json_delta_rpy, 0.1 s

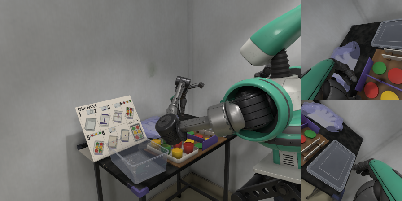R 353 -385 998, 1 0 -100, 100 1 1, 96, tips 15 -12 123, 21 106 124, 4 106 125, -13 107 122, -28 104 102. L 551 -21 971, 0 0 -100, -83 56 1, 29, tips 15 -23 124, 24 -67 125, 6 -67 125, -10 -40 66, -22 -39 60. Base. Camera -221 845 1341, 74 -62 -24, -65 -76 -5

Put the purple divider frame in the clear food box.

{"left": {"position": {"x": -2.8, "y": -3.1, "z": -3.2}, "rotation": {"roll": -0.2, "pitch": 0.0, "yaw": -3.8}, "grip": 0.24, "middle": {"middle_x": 0.0, "middle_y": 2.7, "middle_z": 0.1}}}
